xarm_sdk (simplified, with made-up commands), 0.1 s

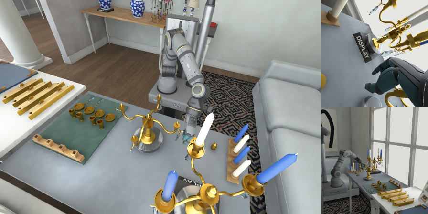R 515 206 103, 6 -23 -97, 97 22 0, 16, tips 12 20 104, 12 61 106, 6 37 57. Base. Camera 916 200 656, -69 -20 -70, -34 94 7
arm.set_servo_cartesian([514.7, 205.5, 102.6, 179.8, 13.9, 102.9])
arm.set_gripper_position(173)
arm.move_thumb(12.3, 20.1, 104.5)
arm.move_index(12.5, 60.8, 106.2)
arm.move_middle(5.7, 37.4, 56.9)
base.move(0.0, 0.0, 0.0)

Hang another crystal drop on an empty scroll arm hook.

arm.set_servo_cartesian([511.3, 226.2, 124.9, 179.7, 13.9, 103.4])
arm.set_gripper_position(276)
arm.move_thumb(12.3, 12.7, 104.5)
arm.move_index(12.6, 66.6, 105.7)
arm.move_middle(5.7, 36.4, 60.4)
base.move(0.0, 0.3, 0.0)
